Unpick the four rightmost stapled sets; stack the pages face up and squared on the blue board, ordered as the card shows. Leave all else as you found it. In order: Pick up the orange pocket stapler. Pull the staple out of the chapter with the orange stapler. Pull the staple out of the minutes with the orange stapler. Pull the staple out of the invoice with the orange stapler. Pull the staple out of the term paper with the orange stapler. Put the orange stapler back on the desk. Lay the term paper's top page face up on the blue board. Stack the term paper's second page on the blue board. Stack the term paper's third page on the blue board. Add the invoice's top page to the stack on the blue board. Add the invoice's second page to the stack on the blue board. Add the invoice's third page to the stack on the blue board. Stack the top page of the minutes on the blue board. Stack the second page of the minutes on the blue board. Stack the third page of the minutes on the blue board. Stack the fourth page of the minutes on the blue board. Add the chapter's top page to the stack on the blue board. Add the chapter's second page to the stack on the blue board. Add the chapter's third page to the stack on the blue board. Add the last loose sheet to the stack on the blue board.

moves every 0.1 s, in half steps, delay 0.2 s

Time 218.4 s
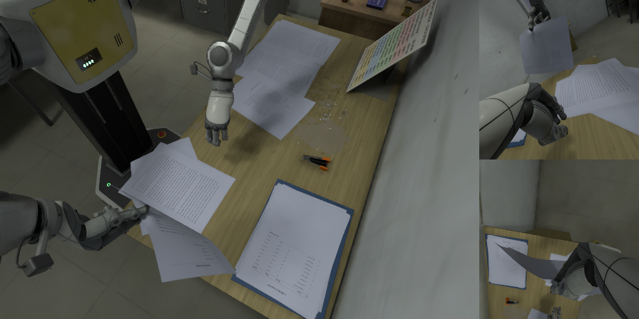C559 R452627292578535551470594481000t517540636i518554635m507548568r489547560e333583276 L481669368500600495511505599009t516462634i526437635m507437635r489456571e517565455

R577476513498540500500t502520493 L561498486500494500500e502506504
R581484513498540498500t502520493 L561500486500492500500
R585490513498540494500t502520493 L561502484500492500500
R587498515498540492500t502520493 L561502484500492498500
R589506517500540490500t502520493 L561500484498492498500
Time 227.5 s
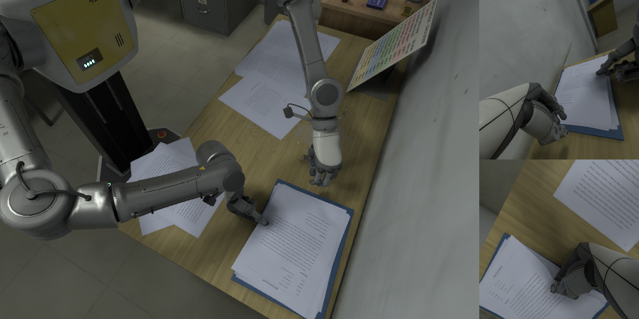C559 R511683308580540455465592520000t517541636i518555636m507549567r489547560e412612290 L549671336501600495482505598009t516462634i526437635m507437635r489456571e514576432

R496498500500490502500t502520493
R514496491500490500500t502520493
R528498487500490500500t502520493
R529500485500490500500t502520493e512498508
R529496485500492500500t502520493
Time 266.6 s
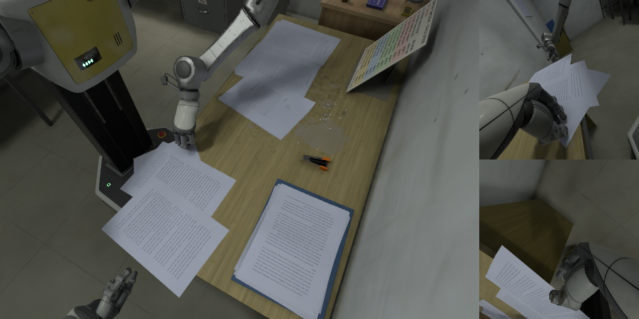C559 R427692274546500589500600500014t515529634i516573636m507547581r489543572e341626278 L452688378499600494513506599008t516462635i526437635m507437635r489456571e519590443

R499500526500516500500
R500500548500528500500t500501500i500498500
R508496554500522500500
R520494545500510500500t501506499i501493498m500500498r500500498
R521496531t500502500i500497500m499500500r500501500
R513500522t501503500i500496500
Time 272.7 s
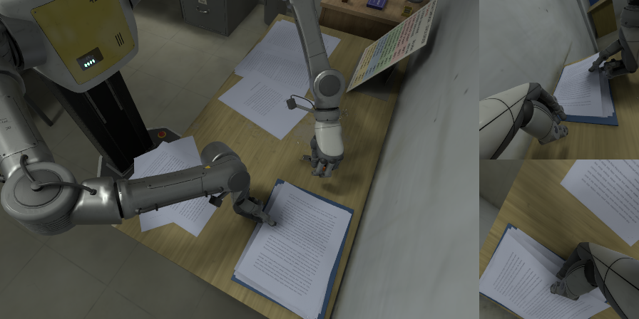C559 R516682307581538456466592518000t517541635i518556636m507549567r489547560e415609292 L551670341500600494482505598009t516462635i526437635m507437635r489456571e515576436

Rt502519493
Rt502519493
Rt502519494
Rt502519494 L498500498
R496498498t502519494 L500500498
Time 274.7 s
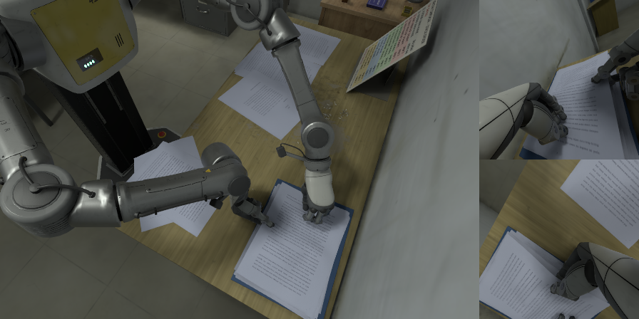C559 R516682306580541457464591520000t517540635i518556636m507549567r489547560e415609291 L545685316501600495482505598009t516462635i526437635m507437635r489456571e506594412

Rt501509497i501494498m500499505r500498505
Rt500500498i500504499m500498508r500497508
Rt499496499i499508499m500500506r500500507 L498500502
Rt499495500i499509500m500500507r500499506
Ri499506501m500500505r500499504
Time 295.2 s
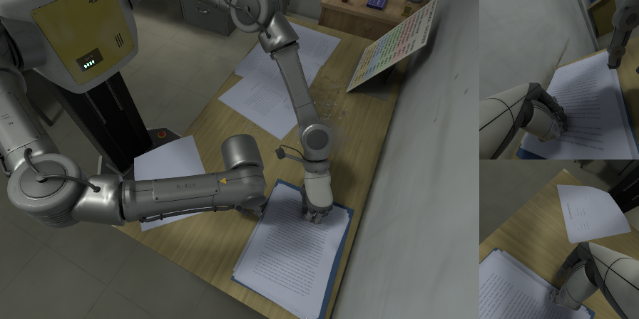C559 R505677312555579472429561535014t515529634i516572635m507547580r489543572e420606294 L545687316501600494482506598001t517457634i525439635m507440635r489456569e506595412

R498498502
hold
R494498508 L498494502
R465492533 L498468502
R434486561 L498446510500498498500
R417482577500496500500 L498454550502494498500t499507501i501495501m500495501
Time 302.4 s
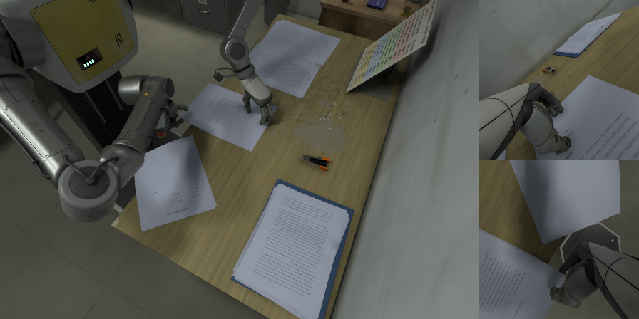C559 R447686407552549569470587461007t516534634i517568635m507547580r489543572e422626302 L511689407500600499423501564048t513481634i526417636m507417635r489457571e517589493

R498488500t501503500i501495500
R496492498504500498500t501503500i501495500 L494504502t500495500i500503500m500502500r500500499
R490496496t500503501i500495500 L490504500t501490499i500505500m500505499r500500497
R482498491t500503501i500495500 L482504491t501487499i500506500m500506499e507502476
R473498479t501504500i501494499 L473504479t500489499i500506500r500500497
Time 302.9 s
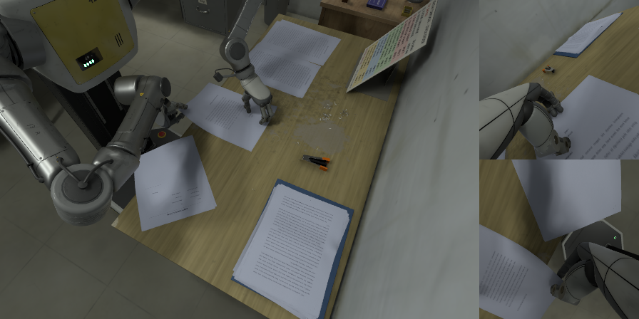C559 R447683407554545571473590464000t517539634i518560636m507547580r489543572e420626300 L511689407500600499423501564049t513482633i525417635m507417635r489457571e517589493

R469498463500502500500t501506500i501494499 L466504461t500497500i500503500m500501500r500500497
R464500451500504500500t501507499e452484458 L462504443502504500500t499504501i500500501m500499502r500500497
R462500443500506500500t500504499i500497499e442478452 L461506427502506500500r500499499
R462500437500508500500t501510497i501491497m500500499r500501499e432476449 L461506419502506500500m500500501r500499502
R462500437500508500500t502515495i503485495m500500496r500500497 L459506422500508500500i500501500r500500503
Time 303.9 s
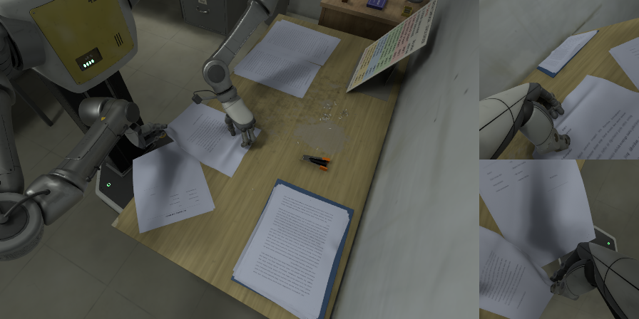C559 R432683385559544567471590467000t517541635i525553635m507547577r489543568e395619282 L495688381500600500427501568040t514478634i525423635m507422635r489456569e521593462

R502498502477500521500t500499500i498505500
R500498498471500525500t499495500i498508500
R494498488471500523500t500498500i499504500
R481498471477500521500t499496500i499504500
R468496451483500515500t499494500i499506500e492464488
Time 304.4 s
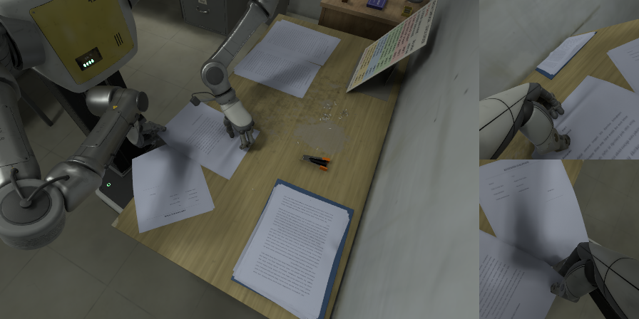C559 R431684384551563558459578453000t517540635i517562635m507547580r489543572e408615288 L495688380501600500428501569040t514479634i525423635m507422635r489456570e521594460

R462494437488500510500t498491500i499508500e461458470
R468490447492500506500 L498496502
R483486473i500504500 L498480502
R499486472498502500500 L503470514
R510492440500504500500 L511472536t500501500i500498500m500498500r500501502
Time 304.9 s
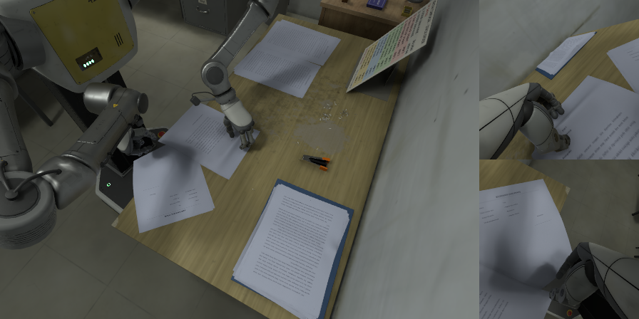C559 R424683372543576548450565442012t515530635i516570635m507547580r489543572e406607285 L495688380500600500428500569040t514478634i525423635m507422635r489456570e521593461

R512500407500506500500 L516480551t499504500i500494500m500495500e498478560
R514502395500508500500 L516484555500498500500r500500501e496476562
R516500395500508500500 L514488543
R516500395500508500500 L507494522
R516502395500506500500
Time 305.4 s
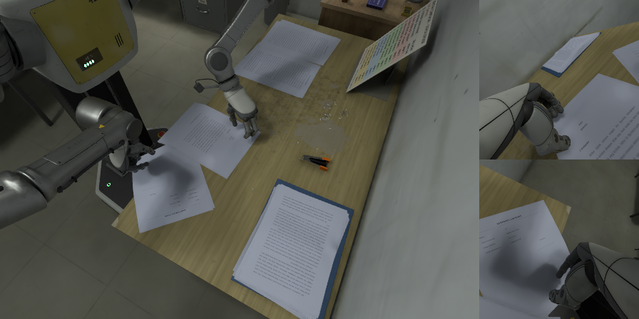C559 R426682354544577546447564444014t515529635i517572635m507547580r489543572e386597276 L498682389501600499427501569047t513481634i525418635m507418636r489457571e521588472

R516502393500506500500
R516500395498508498500e438472496
R516500395498508498500
R514508409500506498500
R509524430500506500500
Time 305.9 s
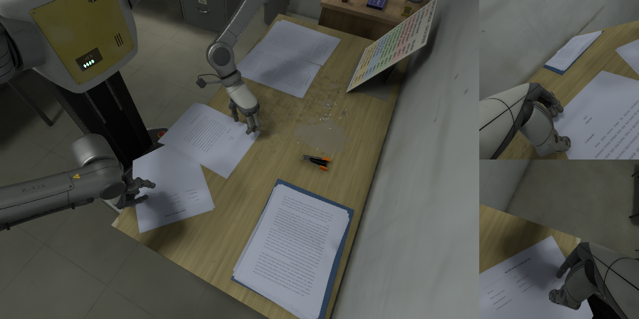C559 R431682326547577544444564448014t515529635i517572635m507547580r489543572e363588272 L499682392500600500427500568048t513481634i525417635m507417636r489456571e520587475

R506526456
R503514482
hold
hold
R498500502i499503501
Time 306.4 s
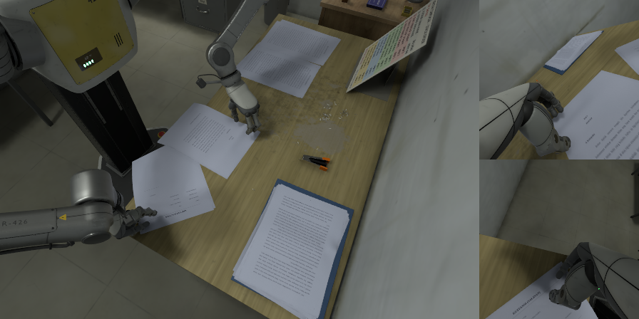C559 R434686310548577542442564450013t515529635i517570635m507547580r489543572e357588272 L499682392500600500427500568048t513481634i525417635m507417636r489456571e520587475

hold
Ri499504501 L500498502
R500502502
Ri499505501
hold
Ri499506501
hold
Ri498507501 L498502506
Ri498508501 L492508512500502500500
L490516512
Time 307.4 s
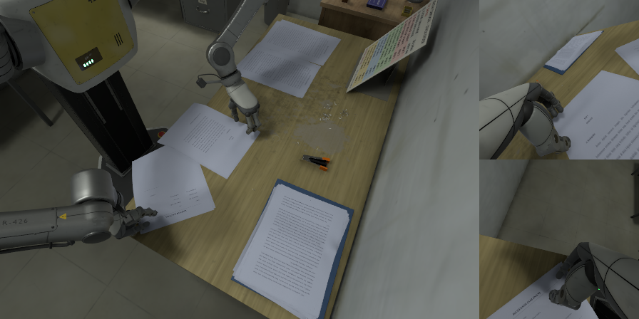C559 R434686310549577542442564450013t515529635i517570635m507547580r489543572e357588272 L499682392500600500427500568048t513481634i525417635m507417636r489456571e520587475

Ri499509501 L494524508
L498526502
L498524500
Ri498509501 L498518502
L498510502
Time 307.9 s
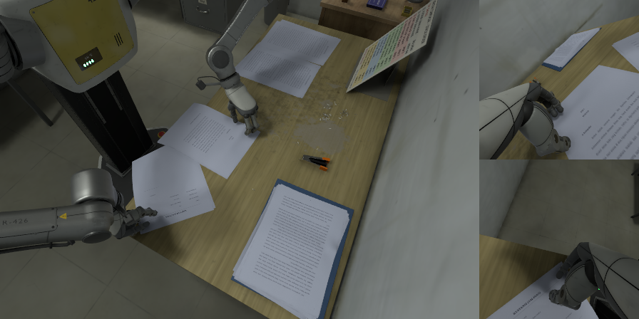C559 R434686310549577542442564450014t515529635i516570635m507547580r489543572e357588272 L498687394500600500428500569048t513481634i525417635m507417636r489456571e521591476

Ri498510502 L494506490
R498502502 L483506469i501500500e506506454
Ri499510502 L476506451e507506432
L474504445502498500500t500499500
L472504445
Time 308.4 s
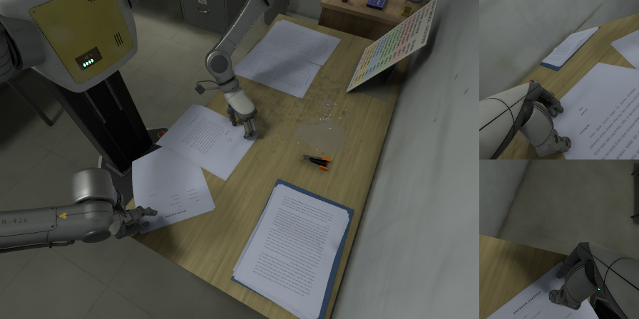C559 R434686310549577541442564450014t515529635i516571635m507547580r489543572e357588272 L497689391501600499428501569048t513482634i525417635m507417635r489456571e521593472

L472504445500498500500m500499501
L472504445e495516430
Ri498511501 L472506445500498502500t500498500i501499501m500498501e491512430
L472504445e489510432
Ri498511501 L474506445e487510434
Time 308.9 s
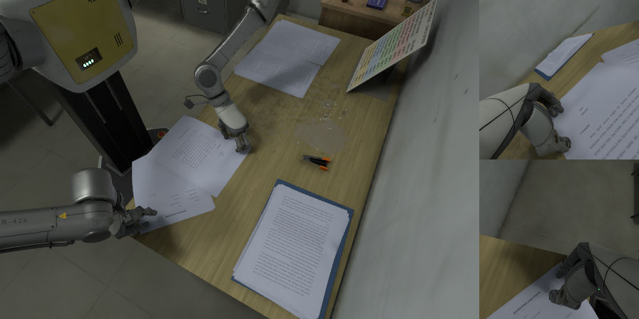C559 R434686310549577542442564450014t515529635i516571635m507547580r489543572e357588272 L490689376501600500427501568048t513482634i526418635m507418635r489456571e521596454

L472506447500498500500e486514437
L472506447e484510437
L472506445
Ri499511502 L472506445i500499500
L472506445500498502500
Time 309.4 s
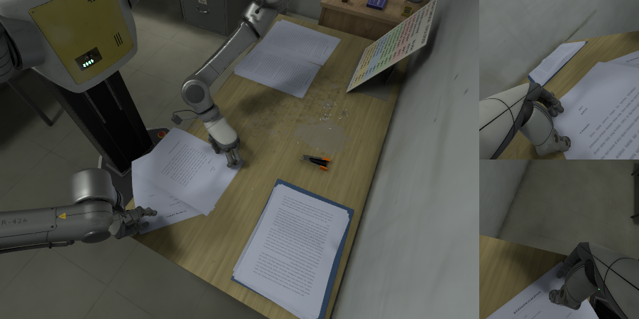C559 R434686310549577542442564450014t515529635i516571635m507547580r489543572e357588272 L484688362501600499426501567048t513481634i526417636m507417635r489456571e517598438

Ri499512502 L472506447m499499500e478512447
R500494502 L478506459e480504455
R500476502 L489506480e489502476
R507464522 Li501499500e498506496
R522464553i499501500
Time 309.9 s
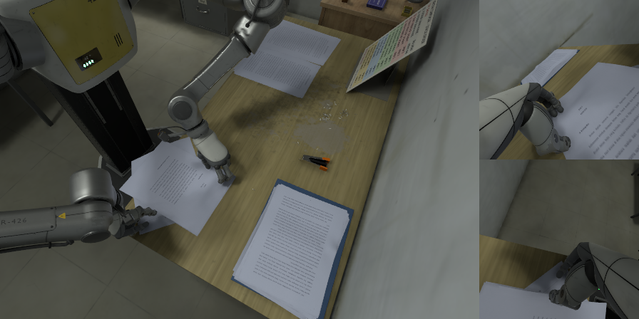C559 R434685310549577542442564450015t515529635i516574636m507547580r489543572e357588272 L477688348501600499425501566048t513481634i525417636m507417635r489456571e512599424

R533468579i500492499
R535470585i501490499 Lm500499500
R527478567i501492499e562500506
R513490536e534496503 Lt500500499
R502496510 Li501500500
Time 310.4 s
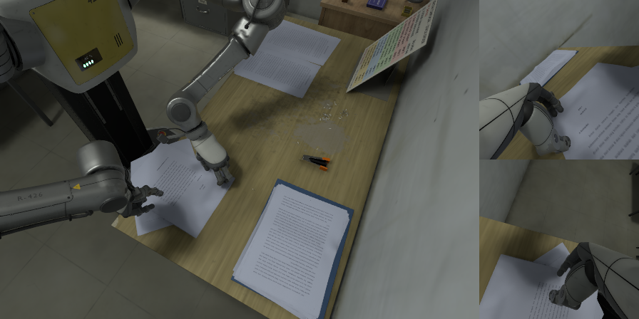C559 R439677323549577541442564450016t515529635i516576636m507547580r489543572e367586273 L477689347500600499425501566048t513481634i525417635m507417635r489456571e512599424

Lm500499501
hold
R502502502 L498492502t500500501m500499501
R506504504 L498470504
R508506504 L492462510500508500500t500498501i500503500m500504500
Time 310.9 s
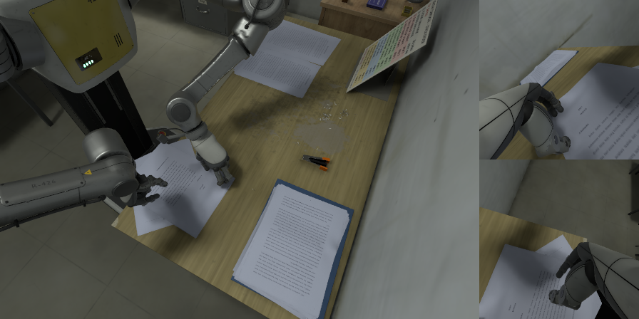C559 R441676327549577542442564450015t515529635i516572636m507547580r489543572e371586273 L477689347501600499425501566048t513481633i526417635m507417635r489456571e512599423

R508506506 L479474527500522500500t501494500i499507500m500508499
R508508506 L469494537500532500500t501491500i499510500m500510499e513490528
R508508506 L470500541498534500500t502490500i500510500m500510500e513494532
R508508504 L468500539498536500500t502490500i500510500m500510500e513498534
R508506504 L468500539498536500500t502490500i500510500m500510500e513500536
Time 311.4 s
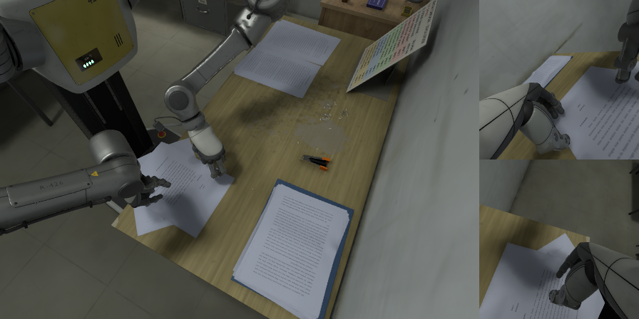C559 R443678328549577542442564450015t515529635i516572636m507547580r489543572e373587273 L473683352501600499434501575036t514476634i526424635m507423635r489456571e514595428

R506508506 L466504541498536500500t500497500i500505500m500505500
R508506506 L470500539498536500500t500497500i500504500m500504500
R508506506 L470500539498536500500t500494498i499504499m500503499
R506508504 L468502539498536502500t502480493i498510497m499509496r500500497e509496534
R506510504 L468500539498536502500t500499500i500499500m500500501r499500500e509492532
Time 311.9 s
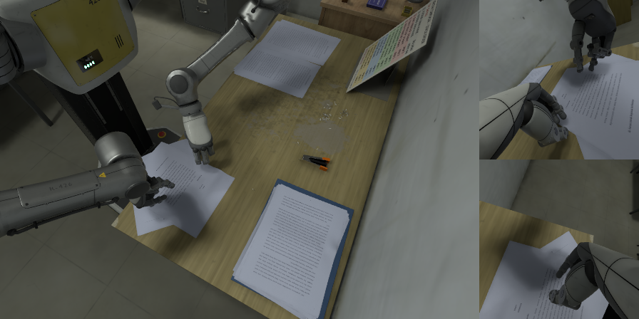C559 R445680328549577542442564450015t515529635i516572636m507547580r489543572e376589274 L465684361501600497462503592013t516465634i526436636m507436635r489456571e517595436

R506510504 L468500539498536500500t499499500i500501500m500501500r499500500e507496532
R504510504 L470502539498536500500t499498500i500502500m500501500r500500497e509498532
R502508502 L468502539498536500500t499505502i501498501m500498501r501500501e509496528
R500506502 L471510535498532500500i501496501
R500506502 L477528527500524500500t499506502
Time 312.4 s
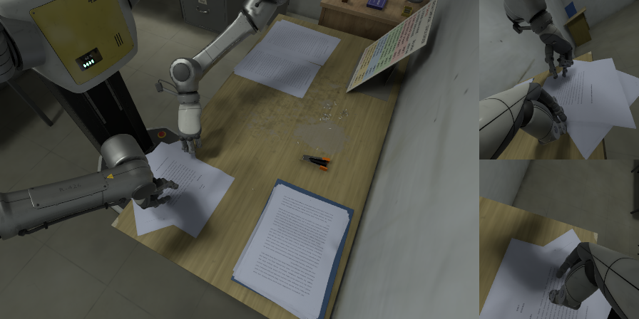C559 R447683329549577542442564450015t515529635i516572636m507547580r489543572e379591274 L456684371500600495494505600000t518456632i525441634m506441634r489456569e519595444

R500506502 L487532517500514502500
R500508502 L494518508500506502500
R498506502
R498504500
R498502492 Lt499503501
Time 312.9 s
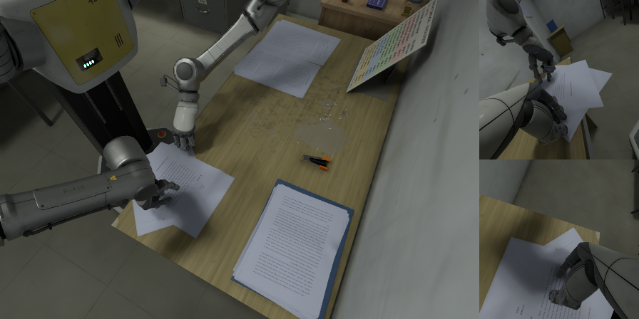C559 R447685329549577542442564450015t515529635i516572636m507547580r489543572e379593274 L452688377499600494513506599006t517460634i526437635m506438636r490456571e520598448

R497500476
R494500456i499502500 Lt499504501
R492500440 Lt499505501
R489500432
R489502430i499503500 Lt499505501
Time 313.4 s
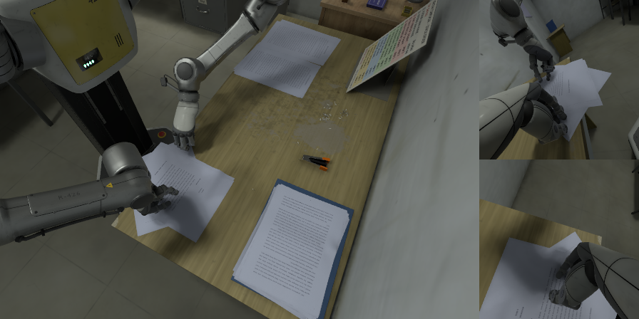C559 R447686324549577542442564450014t515529635i517570635m507547580r489543572e376592274 L452688377499600494513506599006t517459634i526437635m506438636r490456571e520598448

R491502430i499504500e468490497 Lt499506501
R491502430
R491500430i499505501
R489502430i499505501 Lt499506502
R492500446
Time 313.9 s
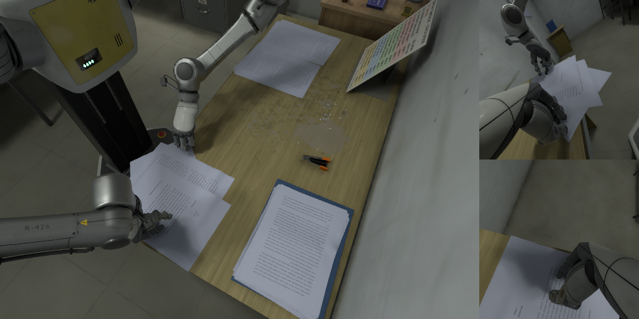C559 R444686306549577542442564450013t515529635i516570635m507547580r489543572e365590272 L452689377499600494513506599007t517461634i526437635m506438636r490456571e520598448

R497500474i499506501 Lt499506502
R500492494502500496500 Lt499507502
R496476498508498488500i499507502
R485472487517494481500
R471482469525488479500i500499500
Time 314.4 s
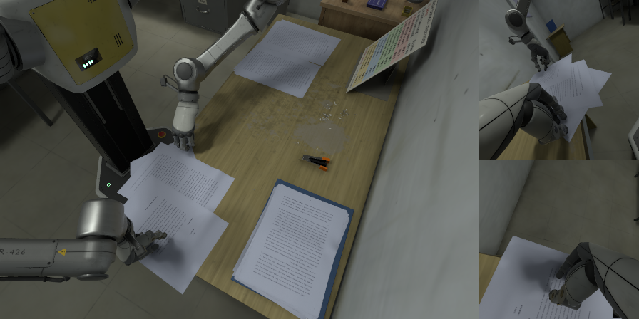C559 R443686294549576543442565450014t515529635i516572635m507547580r489543572e359590272 L452688377499600494513506599007t517461634i526437635m506438636r490456571e520598448

R462492455529484479500i501496499
R460498450529484477500 L500506502500500500500t499508502
R460498450529484475500 Lt499508501
R460498450529484475500
R464502453529486475500
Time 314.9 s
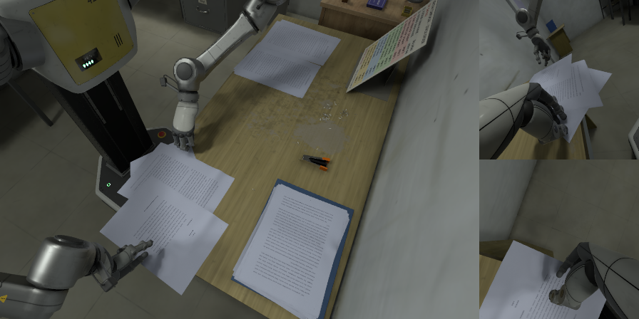C559 R436682286555556562459583461015t515529635i517573636m507547580r489543572e342592273 L451688377499600494513506599008t517461635i526437635m506438636r490456571e520598448

R471512463529486475500
R479526475529484477500
R489540486529484477500
R496548494529484477500
R498552496529486477500 Lt499506502
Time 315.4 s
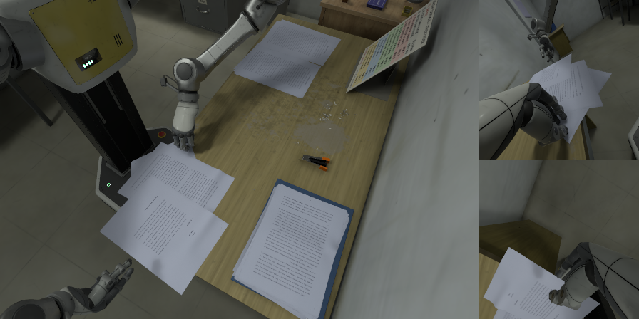C559 R427683276553526580482596480015t515529635i517573636m507547580r489543572e335603275 L451688377499600494513506599009t516462634i526437635m506438636r490456571e520598448

R500540498523490481500e542572508
R500520502e524536505
R500500504502498498500e510510502
Re504504500
hold
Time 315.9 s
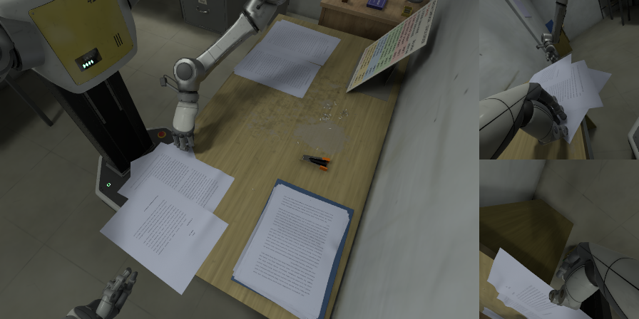C559 R427693274546500589500600500015t515529635i517573636m507547580r489543572e343621276 L451688377499600494513506599009t516462635i526437635m506438636r490456571e520598448

R501500514500506500500
R501500534500516500500
R506498550500518500500t501503500i500497500
R516496549t500505499i500496499r500500499
R522496541t500502500i499499500r500500499
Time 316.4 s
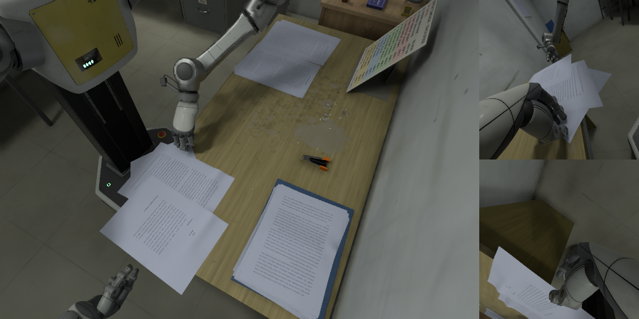C559 R427693277550500586500600500015t515529635i517573636m507547580r489543572e339620277 L451688377499600494513506599009t516462635i526437635m506438636r490456571e520598448

R517498527t501503500i500497500r500501500
R509498518t501504500i500497500r500500501
Rt501505500i500495500
Rt501505500i500496500
Rt500504500i500496500
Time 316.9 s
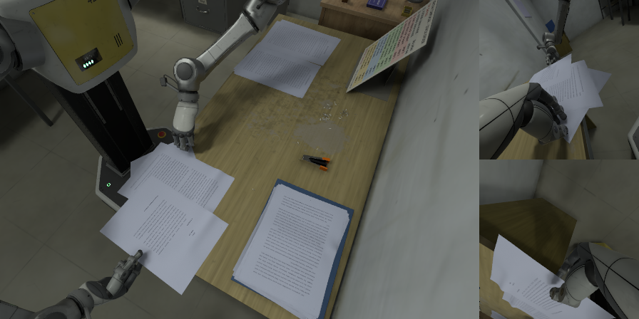C559 R431693286554500584500600500007t516534634i517568635m507547580r489544571e336620277 L451688377499600494513506599008t516462635i526437635m506438636r490456571e520598448

Rt501504500i501495500
Rt501504500i501495500
Rt501504500i501495500
Rt500504500i500495500
R500482502494500502500t501504500i500495500
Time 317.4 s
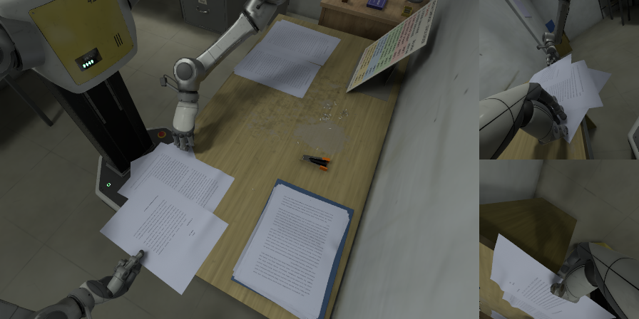C559 R431693286554500584500600500000t517541634i518561636m507547580r489543572e336620277 L451688377499600494513506599008t516462635i526437635m506438636r490456571e520598448

R502452504484500509500t501505500i501494499
R502428506482502513500t501507499i501493498e486422491 Lt499506501
R502420510486502511500i501494498r500500499e490424492
R504418510490502506500t501511496i502488496m500500499r500500498 L502496504
R506416510490502506500t502516494i503482494m500500496r500500497 L502476502
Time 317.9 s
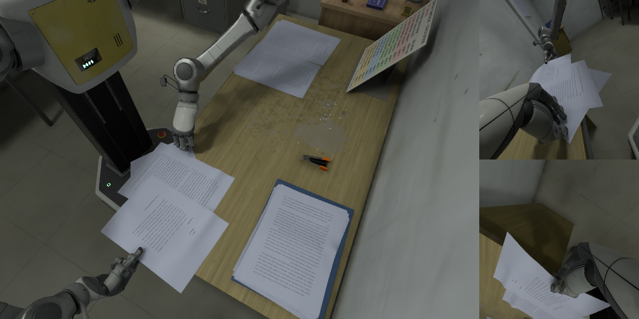C559 R431685286554509583495600492000t517543636i518559637m507547580r489543572e334610276 L451688377499600494513506599009t516462635i526437635m506438636r490456571e520598448

R506410512490502506500t502518493i503480493r500500497 L512462498
R505406514490502506500t502518493m500500497r500500497 L532458493t501497499
R505406514490502506500t502519493m500500497r500500497 L546462488t501495499e501440522
R507400514490502506500t502520493m500500497r500500497 L553462486t501495499e499438524
R513396514490506506500t502520493m500500497r500501497 L553464486e499442526
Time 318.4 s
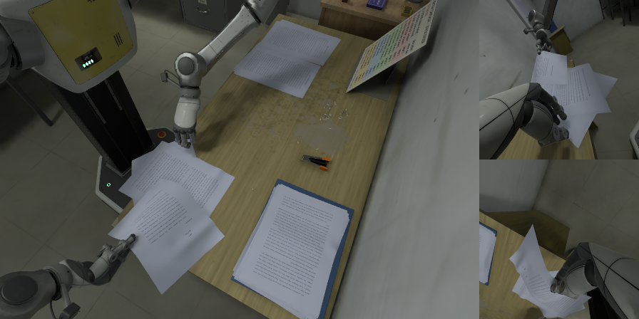C559 R433663289556521580488598483000t517542636i518558636m507547576r489543568e329593276 L454682376499600494513506599013t516467635i526437635m506438636r490456571e520591451

R519394515490510508500t502520493m500500497r500501497 L554464488e495446522
R533400517490516508500t502520493m500500497r500501497 L554466488
R551410514492524506500t502520493m500500497r500501497 L555468486500498500500
R565424513496532504500t502520493m500501497 L557472486
R570444511498538504500t502520493r500501499 L559478486500496500500
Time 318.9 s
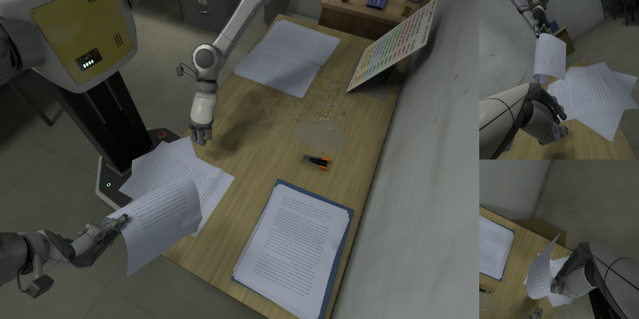C559 R437638292561532573480595475000t517542636i518557636m507547571r489545563e327580278 L469673372499600494513506599009t516462634i526437635m506438636r490456571e519576457

R572460509498540502500t502520493r500502499e552484490 L559484486
R572466509498540502500t502520493r500501499e558484490 L559488486500494498500
R574470511500540500500t502520493 L561492486498492498500
R574474511500540500500t502520493 L561498484498492500500
R578480511498540498500t502520493 L561502484500492500500
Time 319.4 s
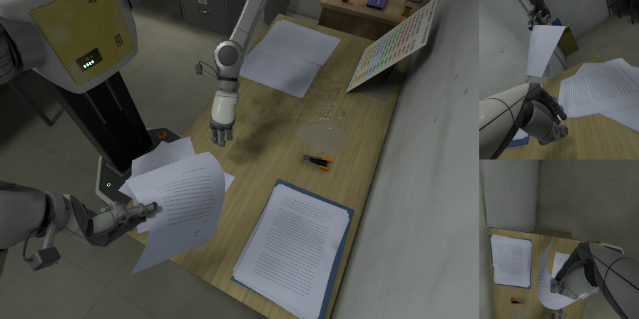C559 R456624293580536549469593481000t517541636i518557636m507548568r489547560e338575276 L484668367499600495510505599009t516462634i526437635m506438636r490456571e518569460

R581486513498540496500t502520493 L561500486500492500500
R585494515500540494500t502520493 L561500486500492500500
R587502517500540492500t502520493 L561500486500494498500
R591510516498540488500t502520493 L561500484498494498500
R593520516497540486500t502520493 L561500484498492498500
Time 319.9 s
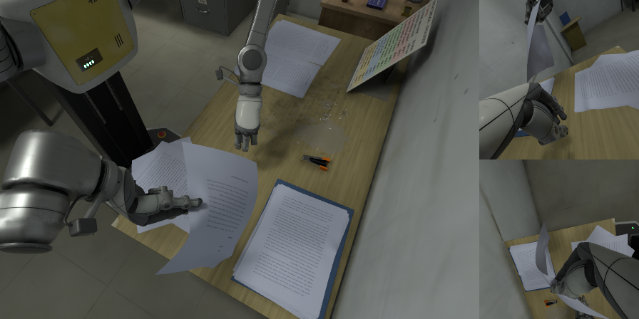C559 R478620294592534518467594493000t517541636i518557636m507548568r489547560e357572275 L501668363499600494503506600009t516462634i526437635m506438636r490456571e518568460

R595530520497538484500t502520493 L561500486500492500500
R597538522497536482500t502520493 L561500486500492500500
R597544522497536482500t502520493 L561500484500492498500
R597546522495536480500t502520493e626524541 L561500484500492498500
R597548520495536480500t502520493 L559500484500492498500
